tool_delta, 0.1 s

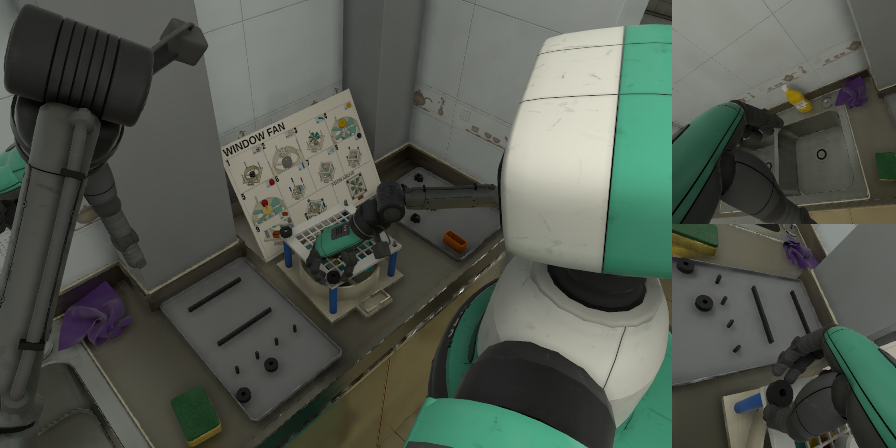R -2 808 700, 0 100 0, -100 0 2, 30, tips 15 24 125, 24 68 125, 6 69 125, -10 40 61, -22 39 56. L -228 332 339, 0 100 0, 87 0 -49, 96, tips 15 12 123, 21 -106 124, 4 -106 125, -13 -107 122, -28 -104 102. Base. Camera 1719, 0 69 73, 100 -1 0

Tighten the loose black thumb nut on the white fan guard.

R498500500499500453501t500500500m500500500r500500502l501500504 B500500500
